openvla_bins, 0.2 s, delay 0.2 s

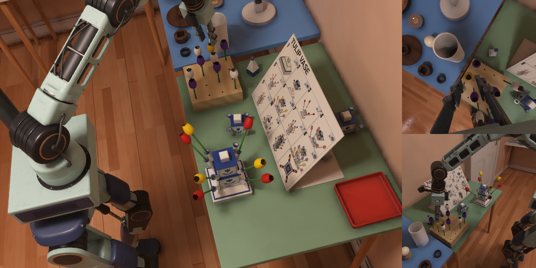R 23 -345 1529, 23 41 88, 83 39 -40, 38. Base. Camera 1212, -13 -56 -82

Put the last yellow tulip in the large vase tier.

131 136 141 129 129 127 70 128 128 128
